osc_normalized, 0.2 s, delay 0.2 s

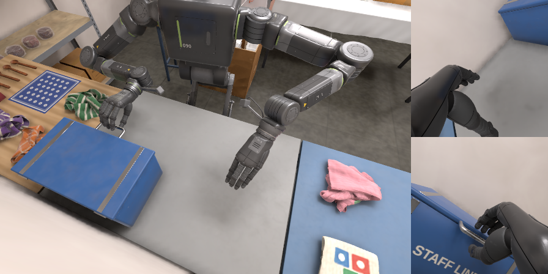R 463 -203 951, 76 -11 -64, 63 -9 77, 32, tips 15 23 124, 21 70 126, 3 70 125, -13 71 121, -28 73 109. L 518 256 943, 19 -9 -98, -89 42 -21, 96, tips 15 12 123, 21 -104 125, 4 -106 126, -13 -107 121, -27 -101 104. Base. Camera 785 213 1514, -53 -13 -84, -24 97 0

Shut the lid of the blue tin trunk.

[-0.024, 0.005, 0.020, 0.000, 0.000, 0.000, -0.41, 0.000, -0.070, 0.000, 0.000, 0.071, 0.000, -0.003, 0.070, 0.000, 0.000, 0.065, 0.000, -0.001, 0.065, -0.005, 0.000, 0.000, 0.000, 0.000, 0.000, 0.000, -1.00, 0.000, 0.000, 0.000, 0.000, 0.000, 0.000, 0.000, 0.000, 0.000, 0.000, 0.000, 0.000, 0.000, 0.000, 0.000, 0.000, 0.000, 0.000]
